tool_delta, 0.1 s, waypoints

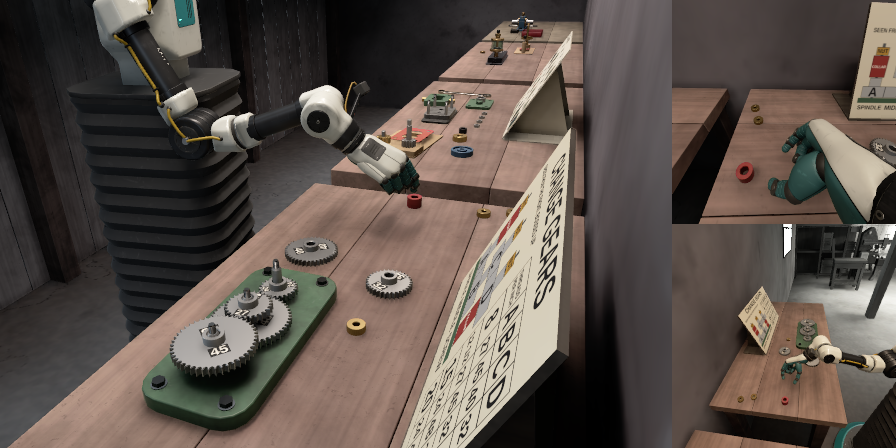R 122 416 1035, 35 83 42, 76 1 -65, 27, tips 15 18 125, 15 76 125, 6 44 74, -10 40 66, -21 39 60. Base. Camera 1354, -1 44 90, 100 3 0

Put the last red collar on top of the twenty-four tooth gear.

R541490549509501484501t499499499i500500500m500500500r500500499l500500500 B500500500
